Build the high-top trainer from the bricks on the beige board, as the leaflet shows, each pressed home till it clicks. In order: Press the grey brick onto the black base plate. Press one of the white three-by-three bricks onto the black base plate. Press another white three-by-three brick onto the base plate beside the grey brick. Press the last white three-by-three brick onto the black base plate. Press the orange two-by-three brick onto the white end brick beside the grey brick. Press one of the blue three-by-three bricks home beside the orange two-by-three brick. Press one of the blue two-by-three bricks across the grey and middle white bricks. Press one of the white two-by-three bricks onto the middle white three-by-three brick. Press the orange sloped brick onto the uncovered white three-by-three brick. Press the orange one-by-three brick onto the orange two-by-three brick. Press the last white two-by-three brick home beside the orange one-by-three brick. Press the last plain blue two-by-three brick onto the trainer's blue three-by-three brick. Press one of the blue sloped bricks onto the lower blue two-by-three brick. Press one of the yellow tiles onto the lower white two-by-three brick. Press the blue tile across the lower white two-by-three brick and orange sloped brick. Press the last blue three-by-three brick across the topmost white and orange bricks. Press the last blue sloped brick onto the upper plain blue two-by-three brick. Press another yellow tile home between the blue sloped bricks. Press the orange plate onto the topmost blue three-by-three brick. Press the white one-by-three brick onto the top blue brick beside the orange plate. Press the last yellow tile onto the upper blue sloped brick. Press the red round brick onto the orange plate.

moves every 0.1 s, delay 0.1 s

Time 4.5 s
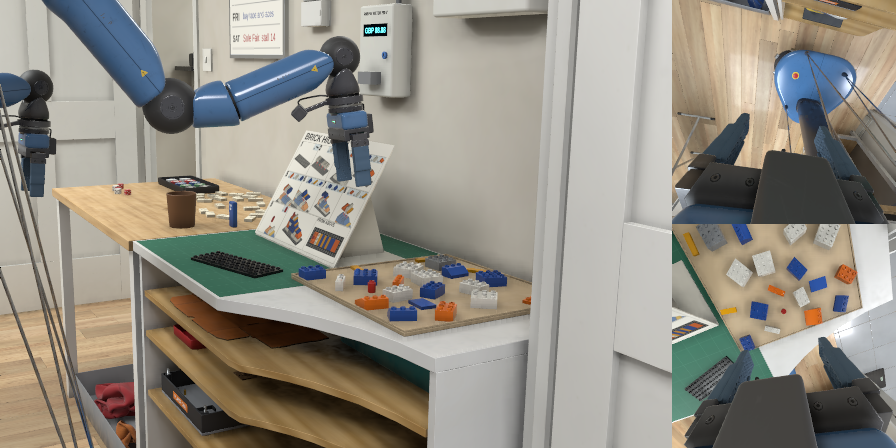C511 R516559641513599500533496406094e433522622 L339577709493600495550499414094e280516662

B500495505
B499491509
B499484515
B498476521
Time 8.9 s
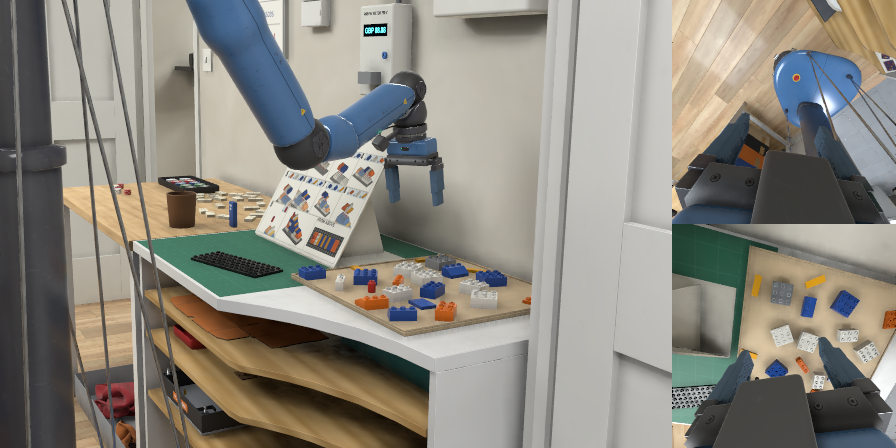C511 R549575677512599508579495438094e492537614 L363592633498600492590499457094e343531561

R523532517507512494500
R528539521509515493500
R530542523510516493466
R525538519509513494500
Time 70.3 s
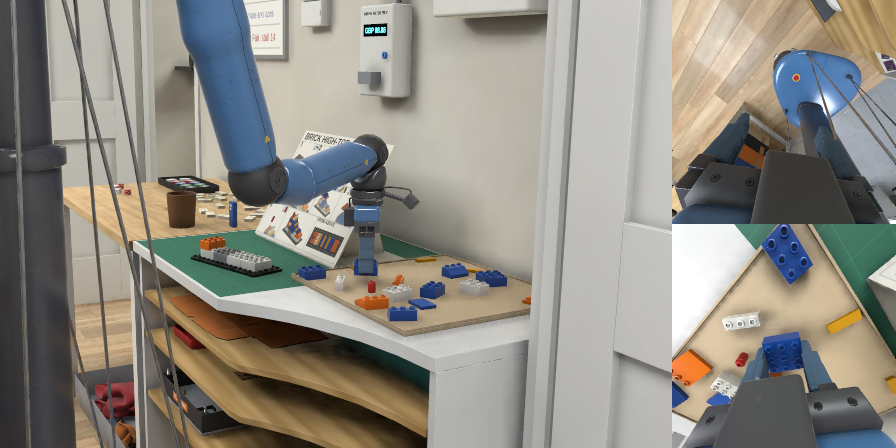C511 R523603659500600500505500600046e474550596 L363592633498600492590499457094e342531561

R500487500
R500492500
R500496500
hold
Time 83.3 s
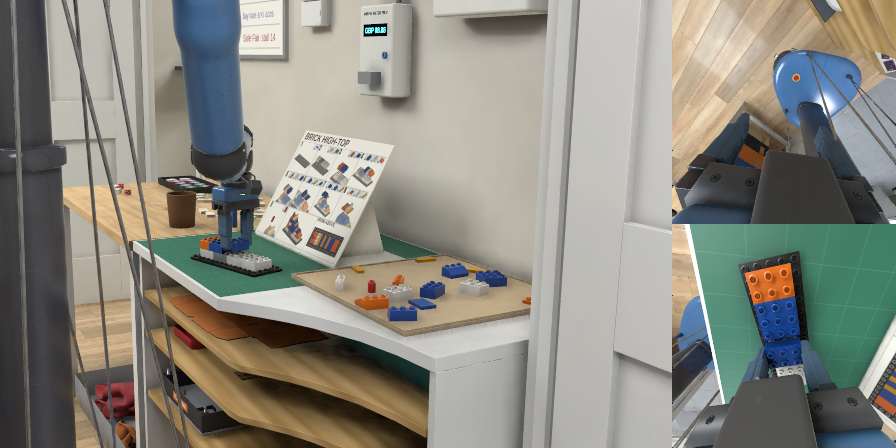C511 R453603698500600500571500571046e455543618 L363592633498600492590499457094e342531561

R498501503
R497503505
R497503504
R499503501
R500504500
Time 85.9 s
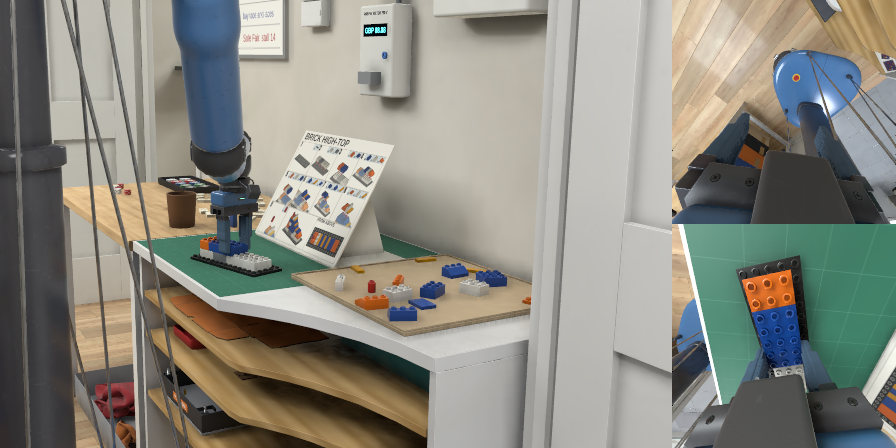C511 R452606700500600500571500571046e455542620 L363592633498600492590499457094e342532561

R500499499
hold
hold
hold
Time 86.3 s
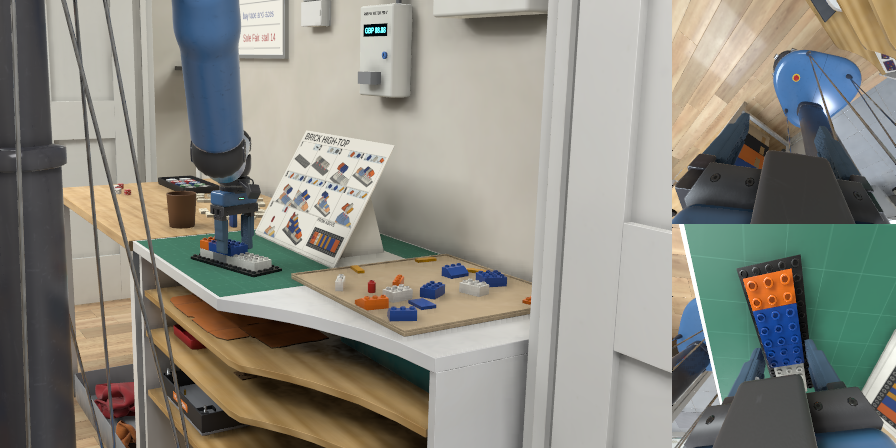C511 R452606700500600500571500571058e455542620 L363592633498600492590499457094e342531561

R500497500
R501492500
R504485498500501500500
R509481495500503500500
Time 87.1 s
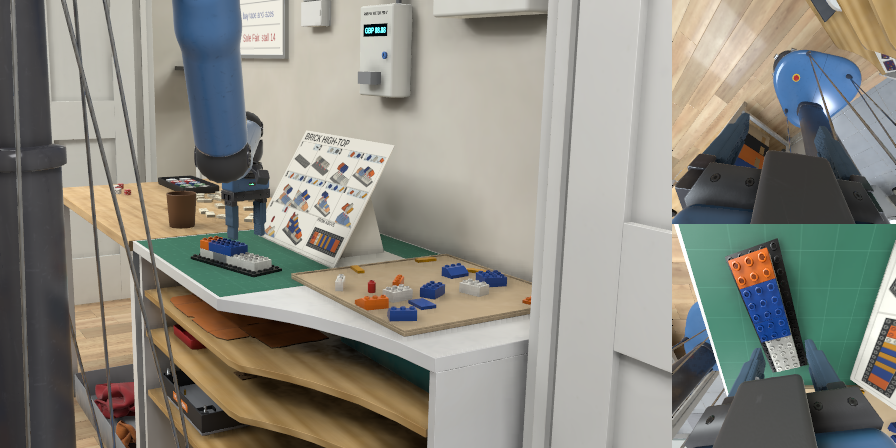C511 R463596695500600500580500560058e460546613 L363592633498600492590498457094e343531561

R558502470499522500500
R559503470500523500500
R560503470500522499500
R560502470499522499500
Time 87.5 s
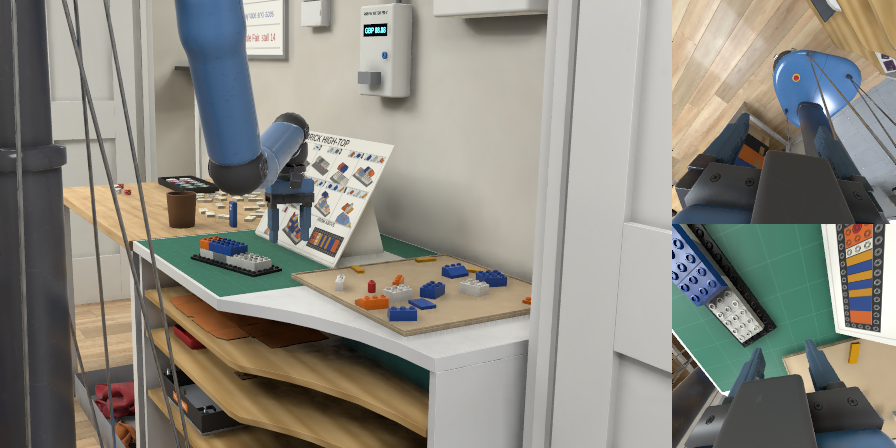C511 R486597683499600500594501534058e465548607 L363592633498600492590499457094e343531561

R560502470499523499500
R560502471500523499500
R560502470500522500500
R561502470500522500500
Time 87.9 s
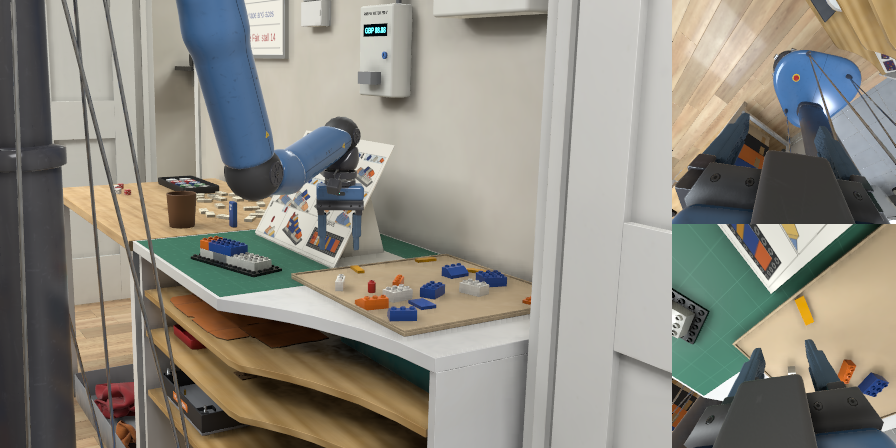C511 R516598669500600500600500496058e475549601 L363592633498600492590498457094e343531561

R561503470500523499500
R560502471499523499500
R560502471499522499500
R560502471500522499500
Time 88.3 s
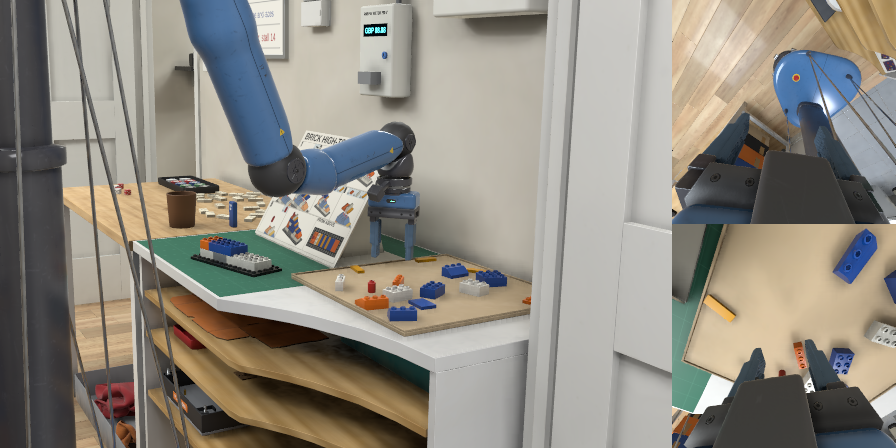C511 R542599656499600500593501462058e487545601 L363592633498600492590499457094e343531561

R558503471500522499500
R555504473500520499500
R545506478500516499500
R533507485500512499500
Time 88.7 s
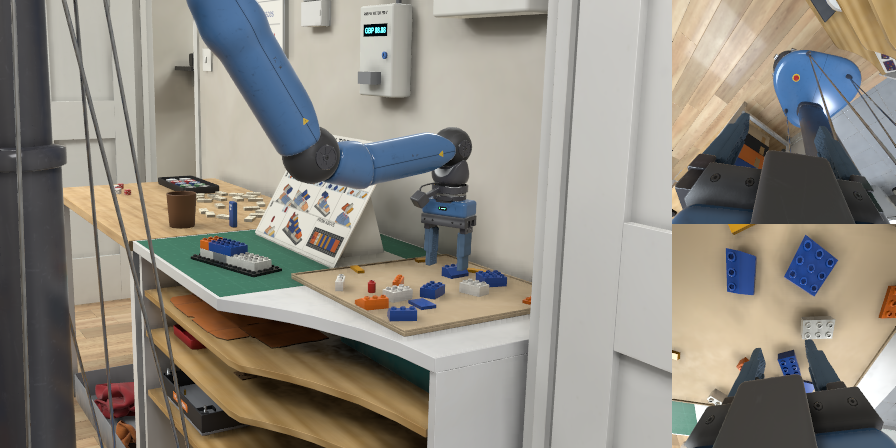C511 R567601644499600500576501435058e501538601 L363592633498600492590499457094e343531561

R519507492499507499500
R508505497
R502503499500501500500
R500501500
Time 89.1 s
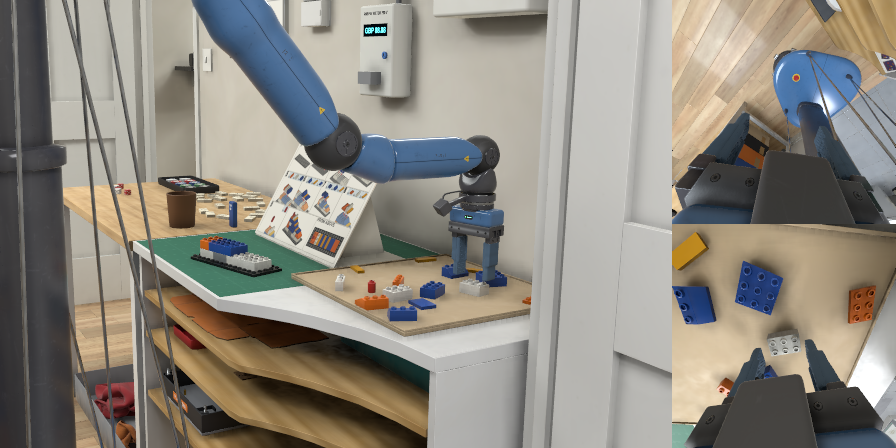C511 R574604641500600500570500429058e506535601 L363592633498600492590499457094e342531561

hold
hold
hold
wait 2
R499500501
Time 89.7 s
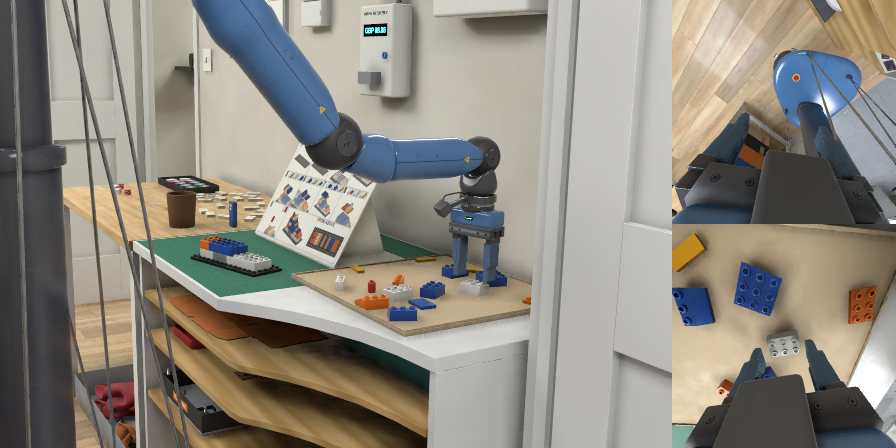C511 R574604641500600500570500428058e506535601 L363592633498600492590499457094e342531561

hold
hold
hold
R500505500500499499500
R500511500
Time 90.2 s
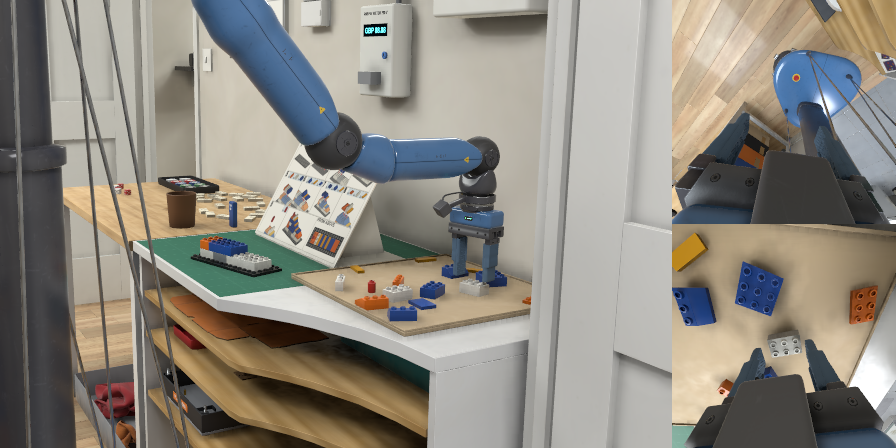C511 R574605641500600500570500429058e505535601 L363592633498600492590499457094e342531561

R500513500
R501511500
R501507500
hold
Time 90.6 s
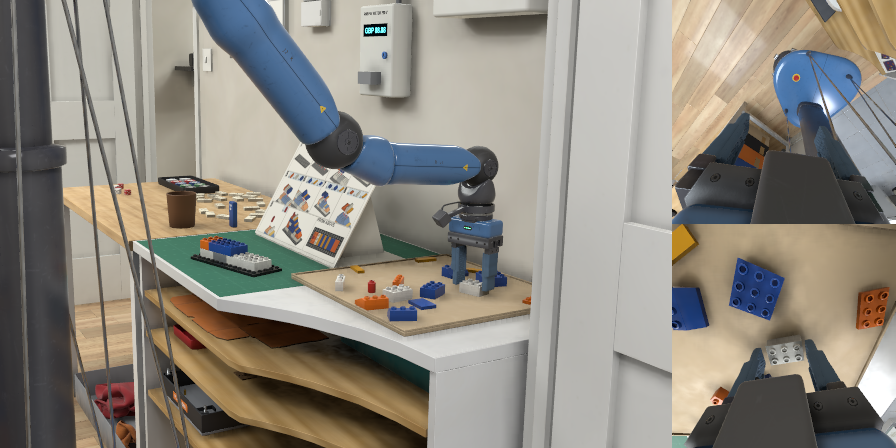C511 R574610641500600500571500429058e506535602 L363592633498600492590499457094e342531561

hold
R500499500500500500460
R499499500500500500460
R500499500500500500460
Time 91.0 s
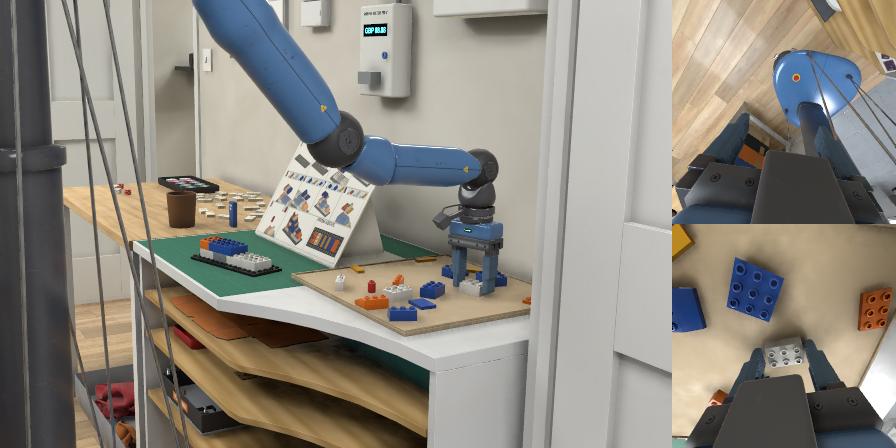C511 R574610641500600500571500429053e506535602 L363592633498600492590499457094e342531561

R500500500500500500460
R500500500501500500490
R500500500500500500490
R500500500500500500490
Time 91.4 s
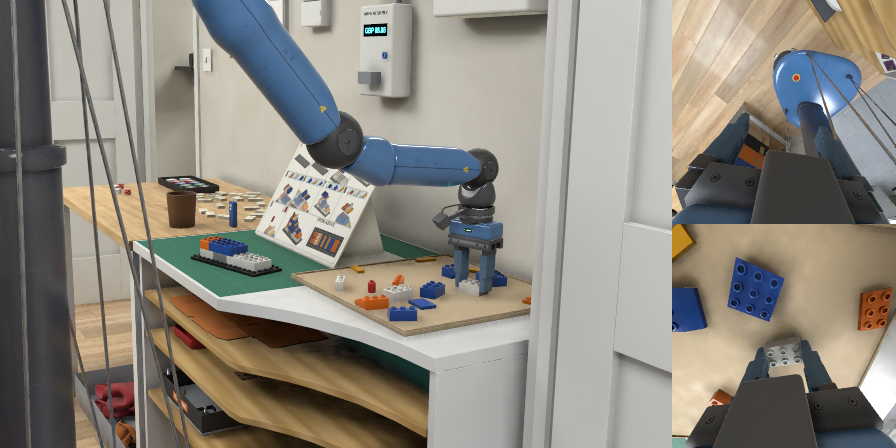C511 R574610641500600500571500429046e506535602 L363592633498600492590499457094e342531561

R500497500
R500494500
R500488500
R500484500
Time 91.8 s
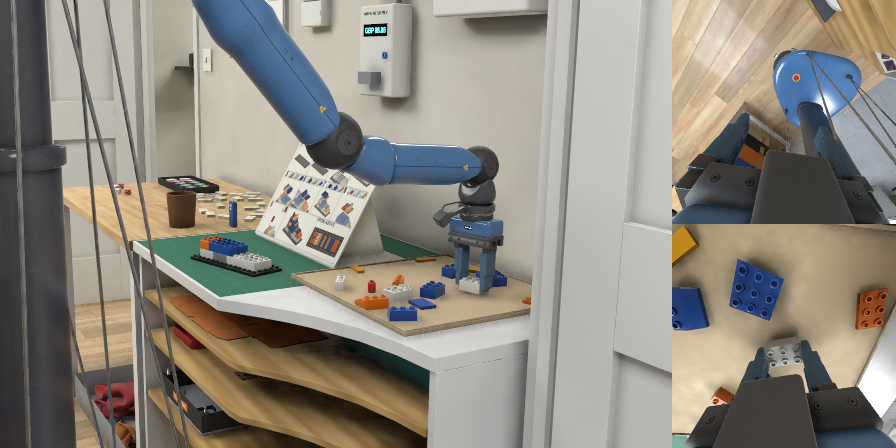C511 R574607641500600500571500429046e505535601 L363592633498600492590499457094e342531561

R500482500
R499482500
R499486500
R500492500
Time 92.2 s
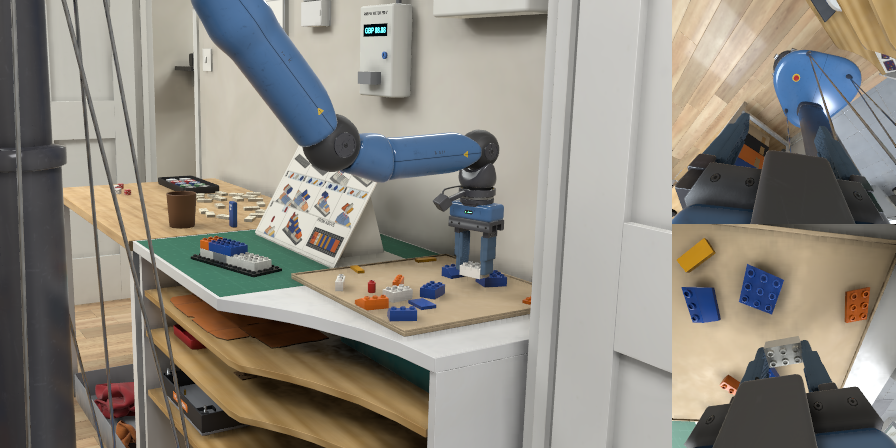C511 R574600641501600500571500429046e505536601 L363592633498600492590499457094e342531561

R500496500
hold
R500500500
hold
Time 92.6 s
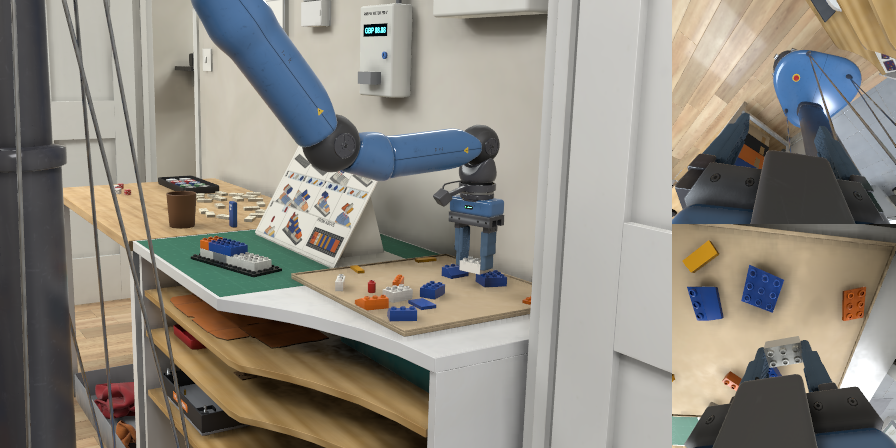C511 R574599641500600500571500429046e505536601 L363592633498600492590499457094e342531561

R499500501
R494499503500498500500
R486499506500494500500
R473499512500489500500
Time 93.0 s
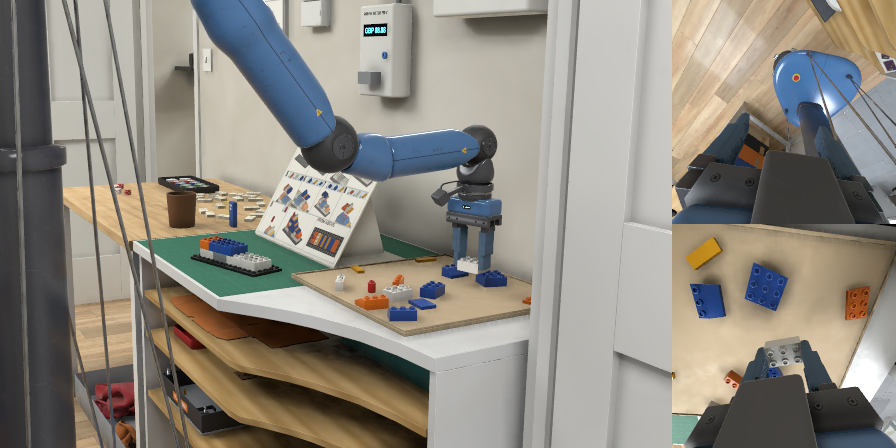C511 R572599642500600500572500431046e504537601 L363592633498600492590499457094e342531561

R461499518500485500500
R451499523500481500500
R445499526500479500500
R442499527499478501500
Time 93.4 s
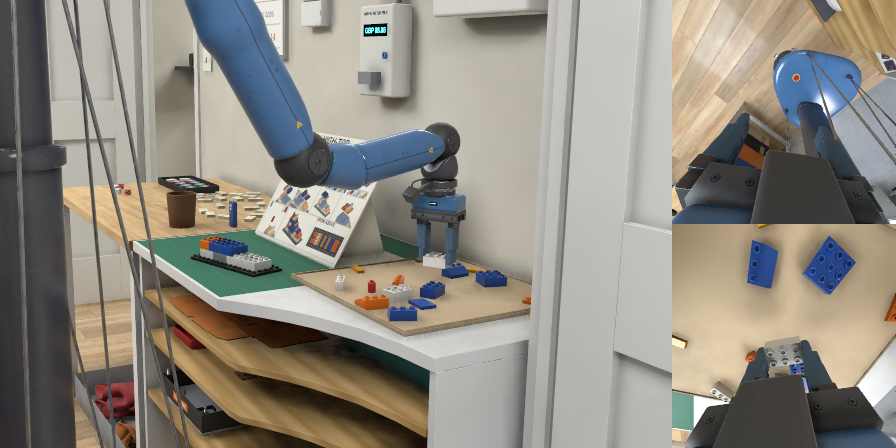C511 R551598652501600500589499454046e489545600 L363592633497600492590499457094e342531561

R442499527499477501500
R443499527500477501500
R443499527500477501500
R442499527500477501500
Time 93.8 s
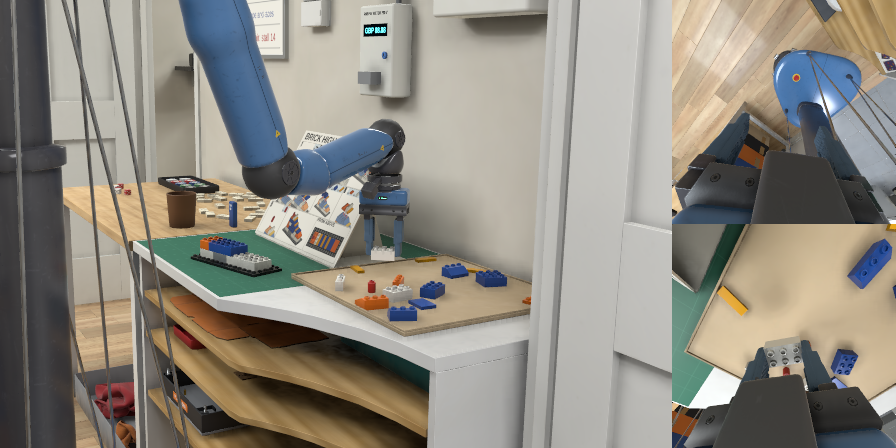C511 R525598663501600500599499488046e477549600 L363592633497600492590499457094e342531561

R442499527500477501500
R442499527501478501500
R442499527500478501500
R443499527500477500500
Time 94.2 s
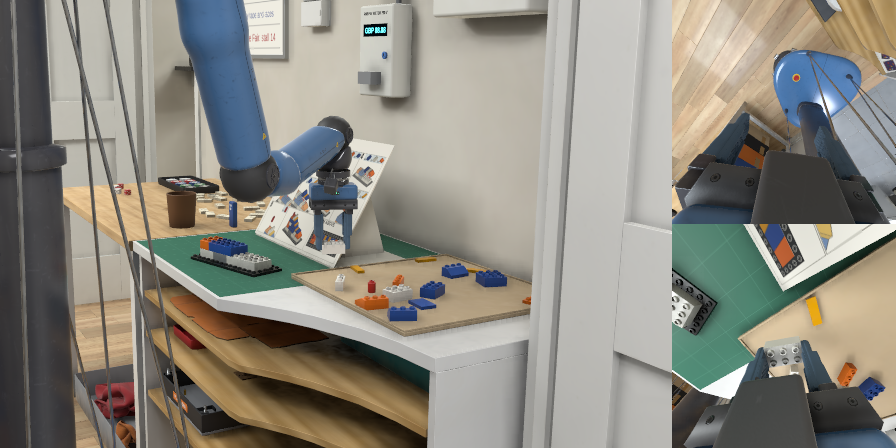C511 R499598675500600499598500522046e468550602 L363592633498600492590499457094e342531561

R443499528500477500500
R443499528500477501500
R443499527500478501500
R448501525501480501500
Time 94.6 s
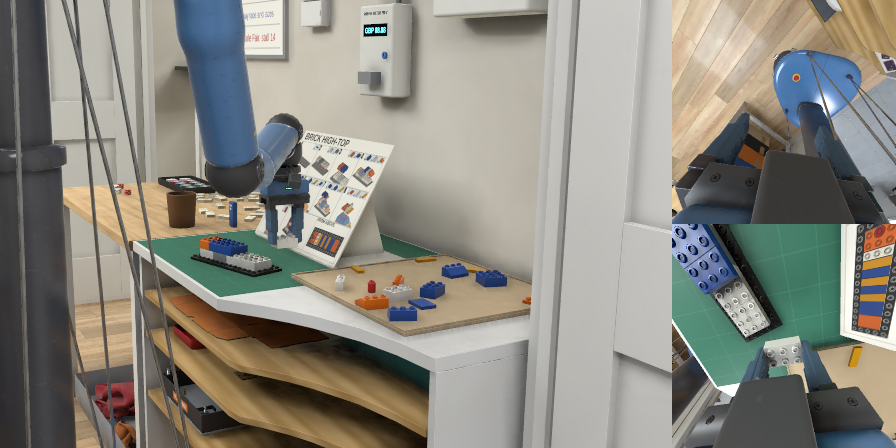C511 R477597685501600499586500551046e463549606 L363592633497600492590499457094e342531561

R456505521501483501500
R468509515500487501500
R480511510500492501500
R491510505501496500500
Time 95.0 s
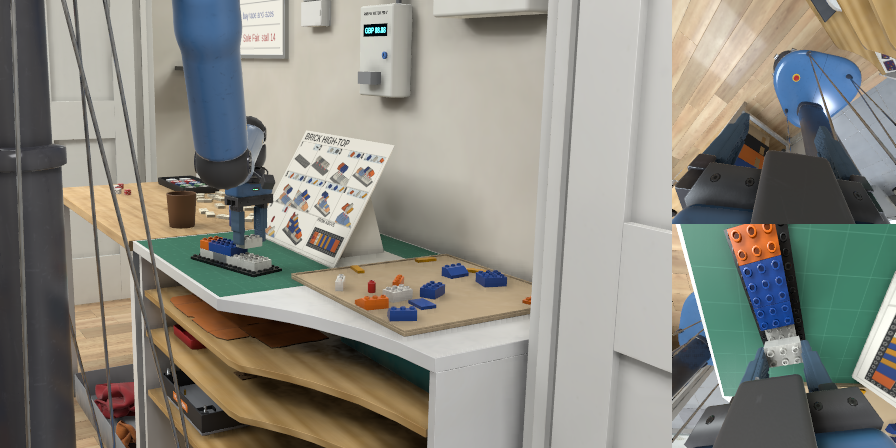C511 R459601693500600499571500570046e457546613 L363592633498600492590499457094e342531561

R498507501501499500500
R500504500
hold
hold
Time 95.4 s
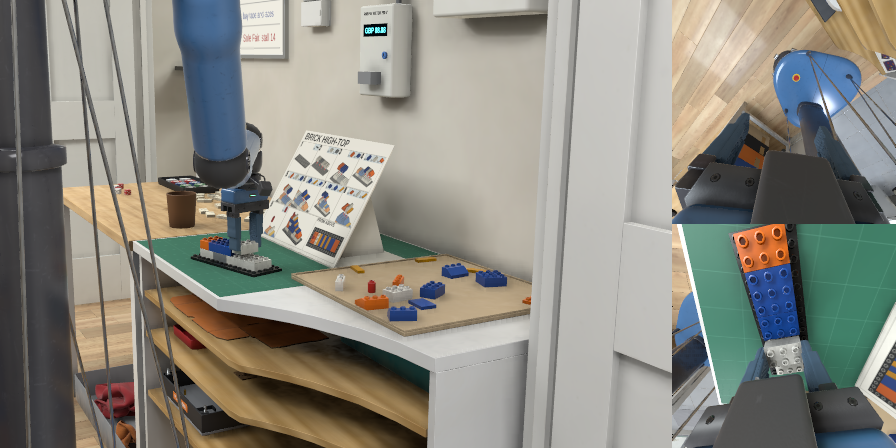C511 R458603693500600500571500571046e457546613 L363592633498600492590499457094e342531561

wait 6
R498501502
R497503503
R498503503
R499503501
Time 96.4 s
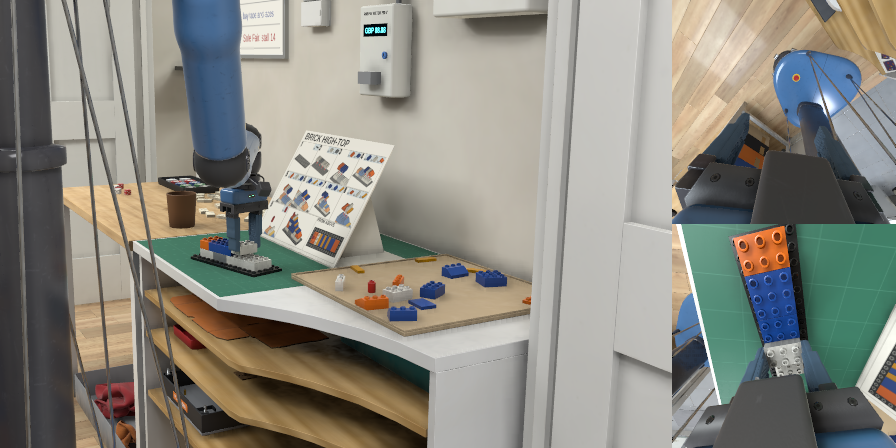C511 R458604694500600500571500571046e457545614 L363592633498600492590499457094e342531561

R500503500
R500504499
hold
hold
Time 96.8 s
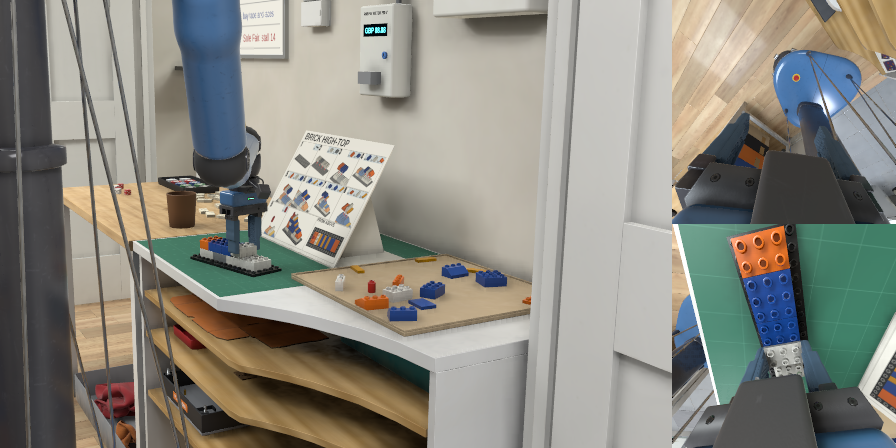C511 R457605694500600500571500571046e457545614 L363592633498600492590499457094e342531561

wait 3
R500504500
R500507500
R500509500
R500510499499500500500
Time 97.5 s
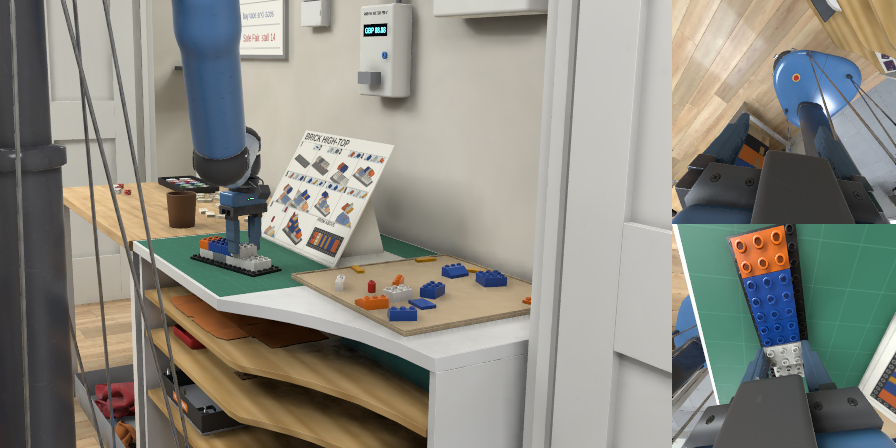C511 R457606694500600500571499571046e457545615 L363592633498600492590499457094e342531561

R500510499
R500512499
R500513499
hold
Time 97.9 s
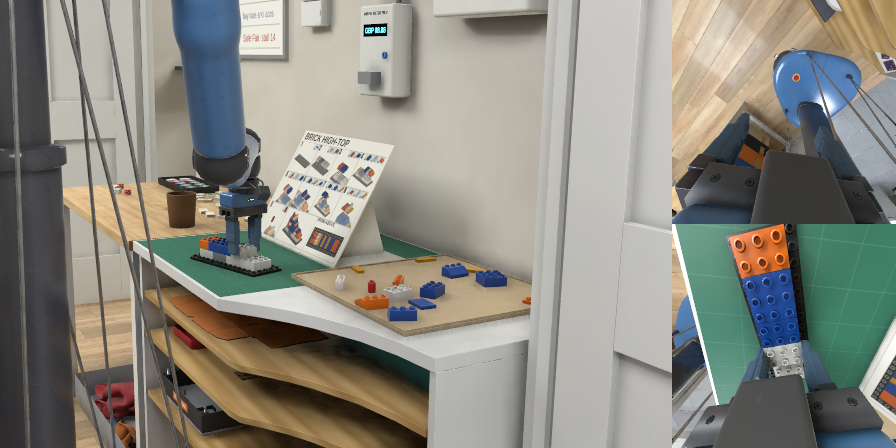C511 R457606694500600500571500571046e457545615 L363592632498600492590499457094e342531561

hold
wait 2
R500506499
R500501499500500500512
R500500500
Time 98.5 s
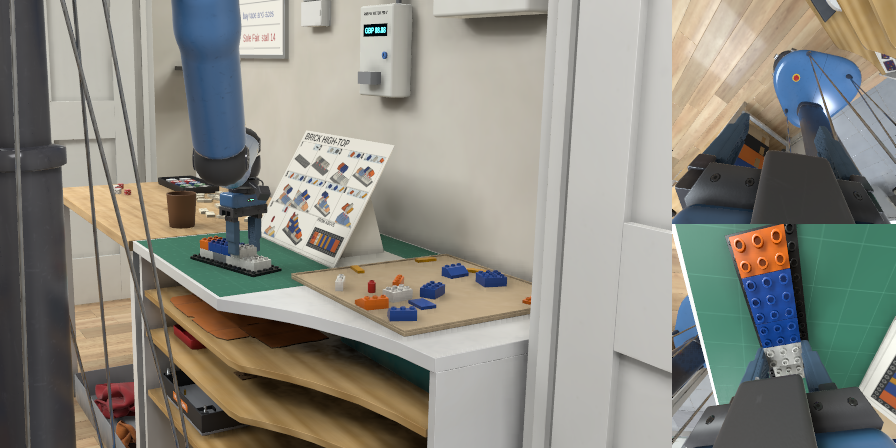C511 R457606694500600500571500571046e457545614 L363592633498600492590499457094e342532561

hold
R500500499
R500498499
R500495500
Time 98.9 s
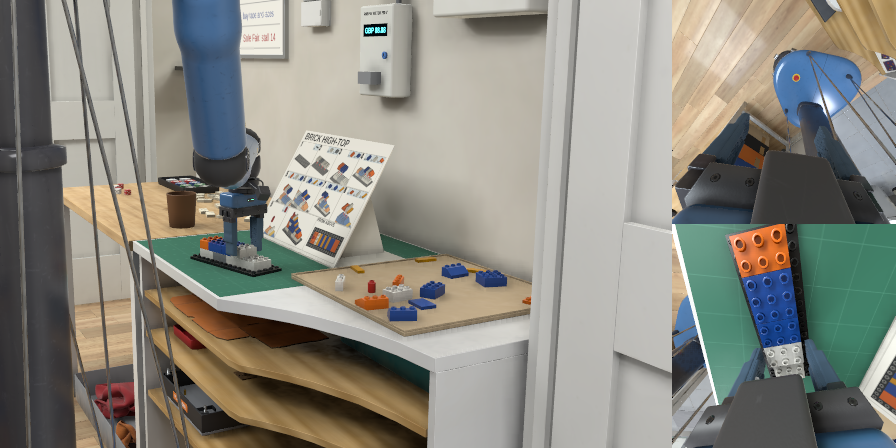C511 R457606694500600500571500571058e457545614 L363592633498600492590499457094e342532561

R500492500
R502486498499503500500
R504482495499507500500
R509483489500515500500
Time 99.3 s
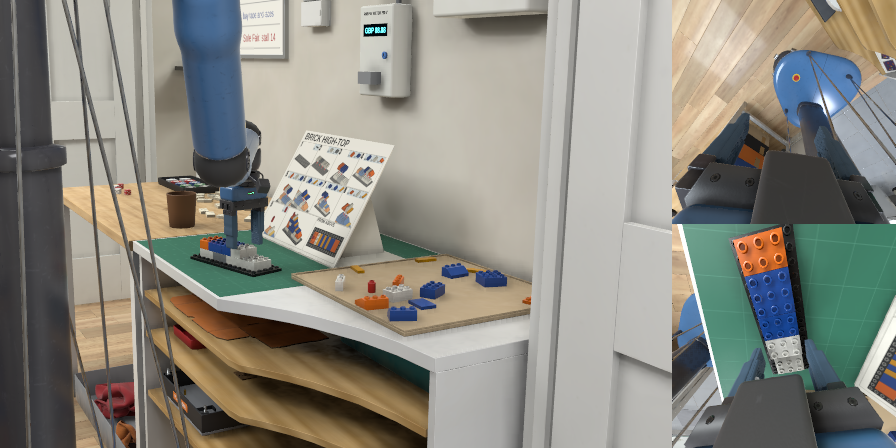C511 R458601694500600499573500568058e457545614 L363592633498600492590499457094e342531561

R515487482500523500497
R520493476500531500500
R524499472500538500500
R526502470500541500500
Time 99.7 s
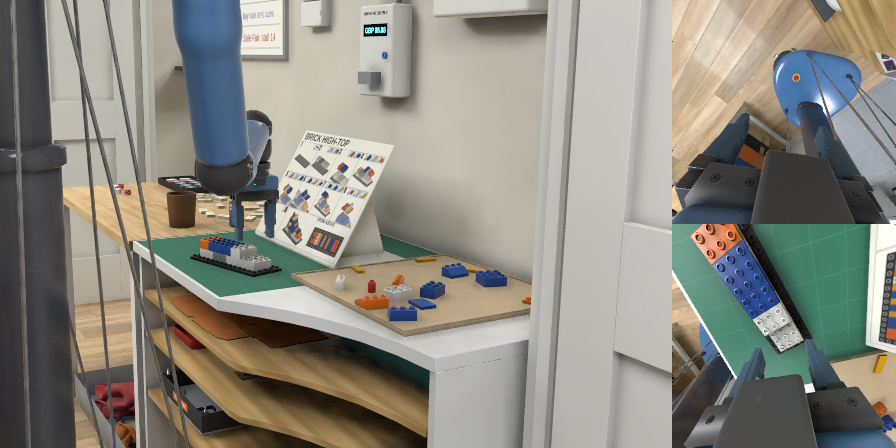C511 R467596684500600500596500527055e459549605 L363592633498600492590499457094e343531561

R526502470500541500500
R525502469499542500500
R525502469499542500500
R526502470500541500500
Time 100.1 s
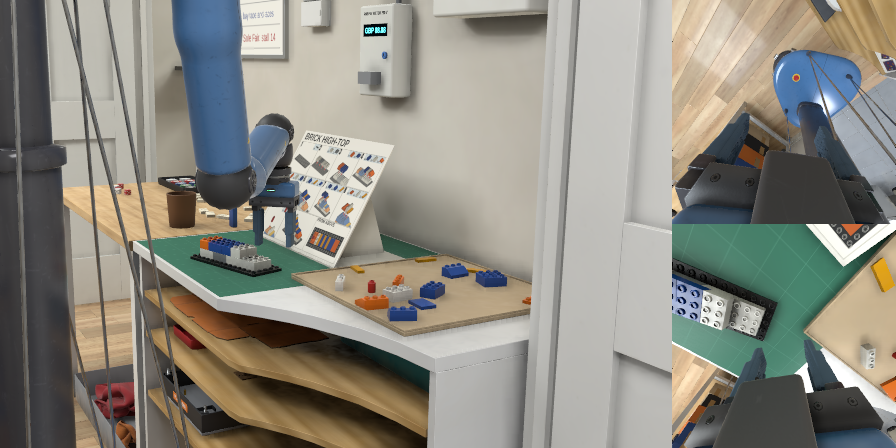C511 R478597670500600500594500465055e461553594 L363592633498600492590499457094e343531561

R526502470500541499500
R525502470499542499500
R525502469499542500500
R526503469500541500500
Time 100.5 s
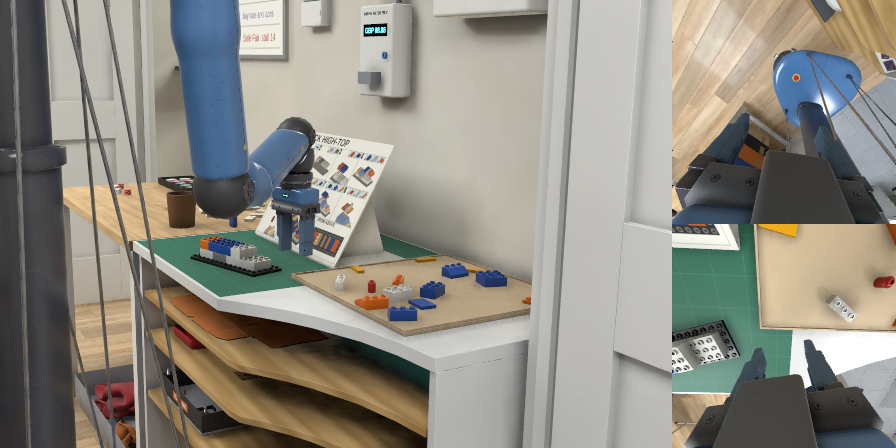C511 R490598657500600500554500416055e461554584 L363592633498600492590499457094e343531561

R526503470500541500500
R525502470499542500500
R525502469499542499500
R526502470500541499500
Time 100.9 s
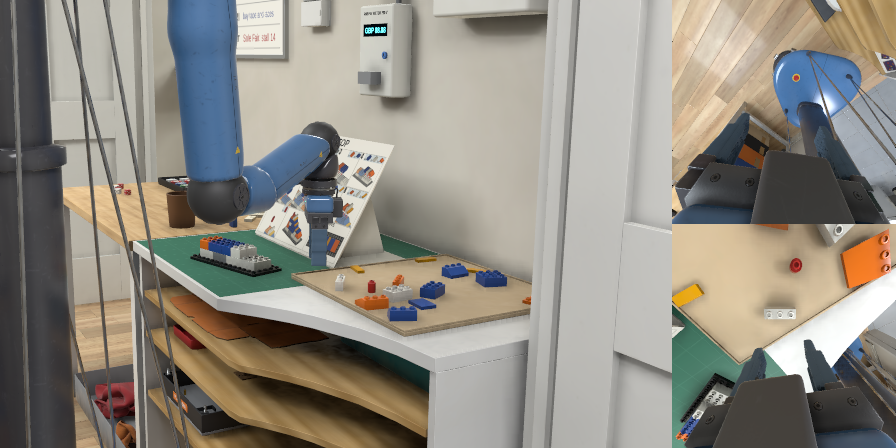C511 R501599644500600500493500400055e459555578 L363592633498600492590499457094e343531561

R526502470500541500500
R525501470499541500500
R525502469499541499500
R525503471499540499500
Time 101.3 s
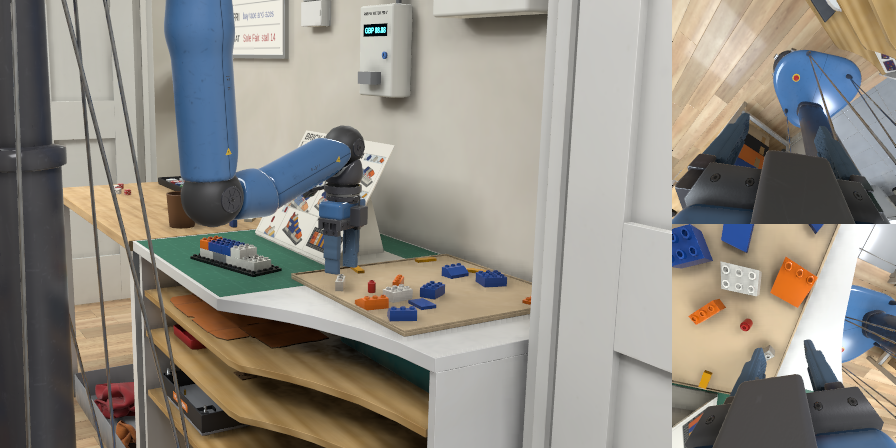C511 R513600631500600500436500423055e458555574 L363592633498600492590499457094e342531561

R523504473500538500500
R519506478500531499500
R514508484499522499500
R508508491499513500500
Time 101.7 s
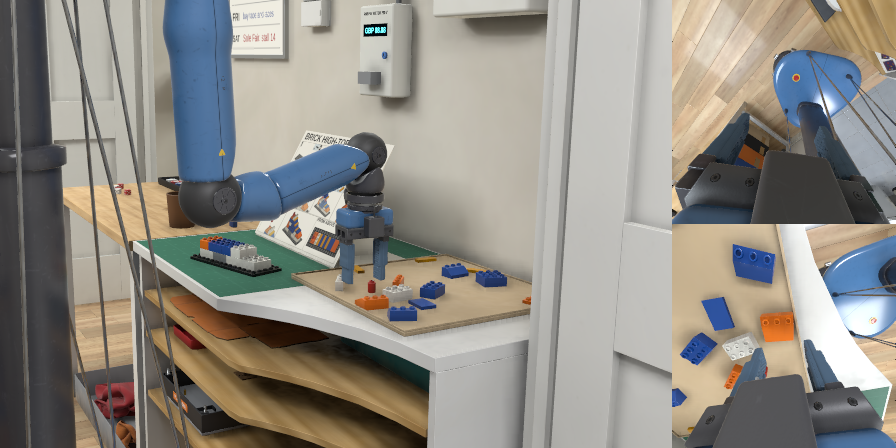C511 R521602621500600500408500461055e458555574 L363592633498600492590499457094e342531561

R504506496500505500500
R501503499500501499500
hold
R499500500500500500500
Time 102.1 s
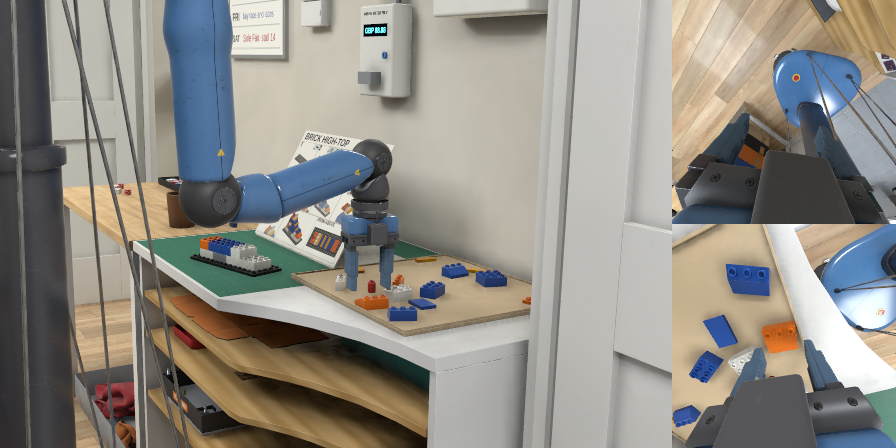C511 R522604620500600500406500466055e457555574 L363592633498600492590499457094e342531561

hold
R500500500
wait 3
R501501500
R501502499
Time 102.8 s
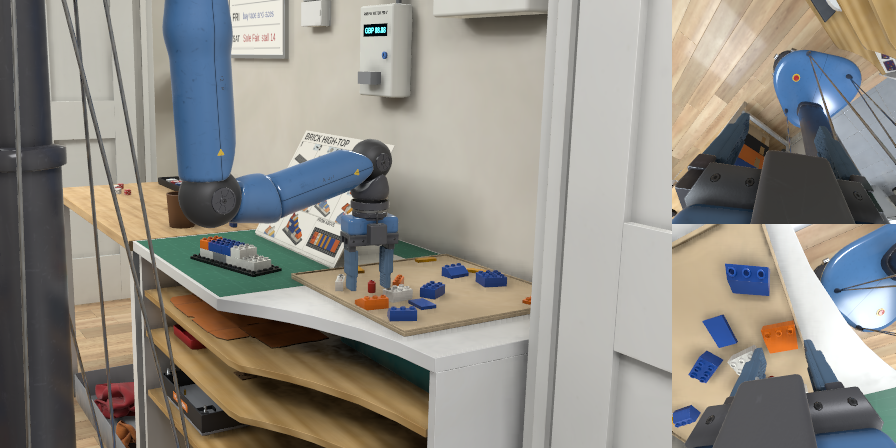C511 R522604620500600500406500466055e457555574 L363592633498600492590499457094e342531561

R501507499500499500500
R501513499
R501514500
R500511500
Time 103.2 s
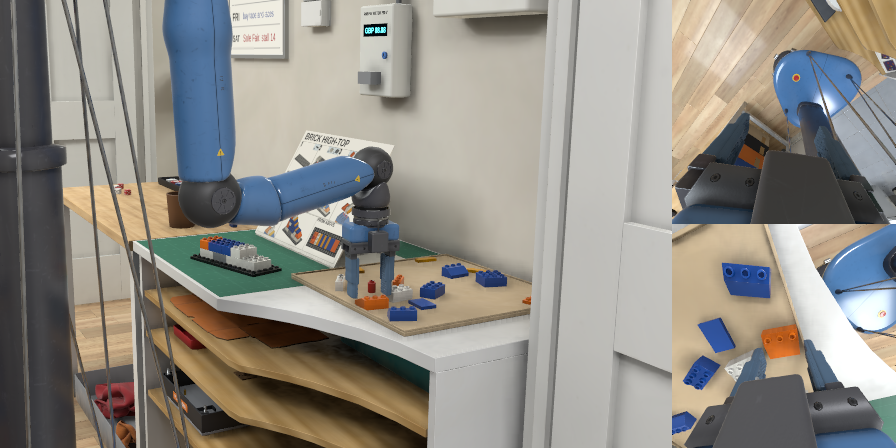C511 R523608619500600500406500465055e457555574 L363592633498600492590499457094e342531561

R500506500
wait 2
R500500500500500500460
R500500500500500500460
R500500500500500500460
